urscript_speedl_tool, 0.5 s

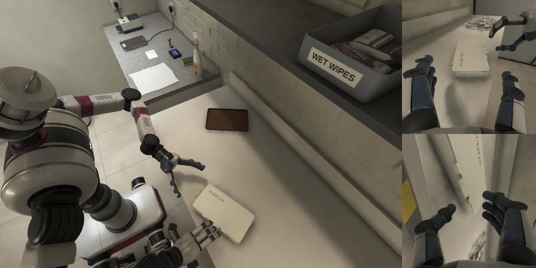R -22 784 138, 67 55 50, 46 -83 30, 51, tips 0 -35 145, 23 34 146, 0 34 146, -23 34 146. L -98 763 343, 74 31 -60, -64 9 -76, 126, tips 0 76 145, 23 -74 147, 0 -74 147, -23 -74 147. Camera 864, -5 79 61, 100 7 0

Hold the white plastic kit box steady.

speedl(in_tool([0.012, -0.015, 0.007, 0.03, -0.01, -0.04]), a=5) # right
rq_move(150) # right
set_thumb([0.000, 0.000, 0.000]) # right
set_index([0.000, 0.000, 0.000]) # right
set_middle([0.000, 0.000, 0.000]) # right
set_ring([0.000, 0.000, 0.000]) # right
speedl(in_tool([-0.006, 0.006, 0.014, 0.01, -0.01, -0.01]), a=5) # left
rq_move(0) # left
set_thumb([0.000, 0.000, 0.000]) # left
set_index([0.000, 0.000, 0.000]) # left
set_middle([0.000, 0.000, 0.000]) # left
set_ring([0.000, 0.000, 0.000]) # left
